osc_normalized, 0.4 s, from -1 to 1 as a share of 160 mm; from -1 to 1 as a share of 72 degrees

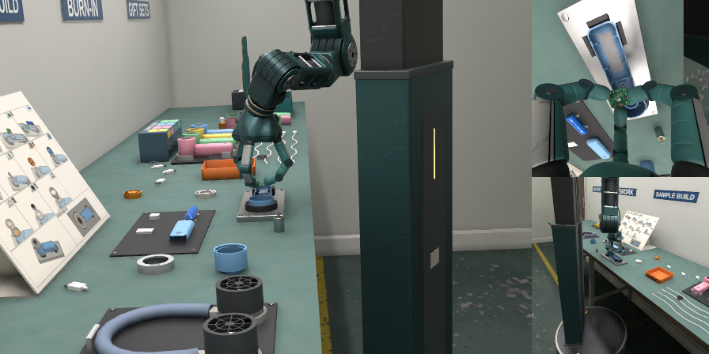R 136 152 48, 1 3 -100, -95 32 0, 25, tips 0 -24 136, 16 9 136, -18 10 137. Base. Camera -669 1327 379, 54 -81 -21, -84 -55 -5

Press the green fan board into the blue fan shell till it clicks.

[-0.015, -0.011, -0.020, -0.018, 0.001, 0.049, 0.86, 0.000, 0.000, 0.000, 0.000, 0.000, 0.000, 0.000, 0.000, 0.000, 0.000, 0.000, 0.000]
